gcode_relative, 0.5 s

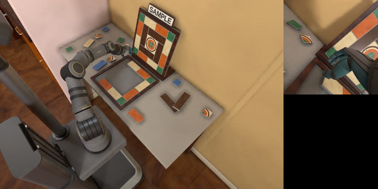R 554 355 64, 20 0 -98, 98 -1 20, 31, tips 13 18 104, 18 61 105, 3 61 105. Base. Camera 4 -394 960, 38 41 -83, 74 -67 1

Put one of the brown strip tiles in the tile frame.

G91 G1 X3.0 Y-39.1 Z12.5 A1.3 B0.9 C-5.2 S53.1
M100 (thumb) -0.2 -14.5 -0.3
M100 (index) 0.0 13.2 0.0
M100 (middle) 0.0 14.4 0.0
